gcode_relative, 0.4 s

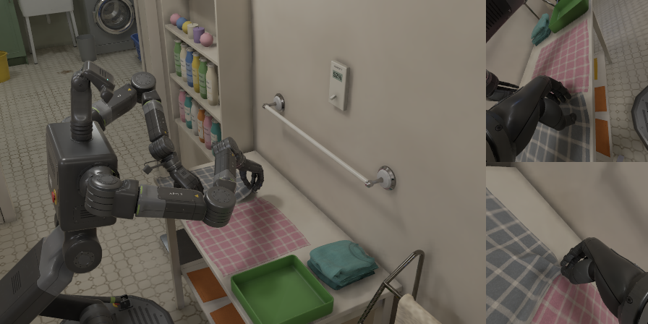R 614 -21 798, 1 -6 -100, 98 17 0, 0, tips 15 43 123, 22 57 126, 4 54 125, -12 49 122, -28 51 109. L 368 2 787, 4 4 -100, -51 86 2, 33, tips 15 -23 124, 21 -71 126, 4 -71 125, -13 -72 122, -28 -73 109. Base. Camera -90 -1461 1841, 37 78 -50, 90 -44 -2

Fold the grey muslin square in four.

T2 G91 G1 X-1.0 Y0.6 Z1.0 A-1.9 B1.9 C-11.0 S33.8
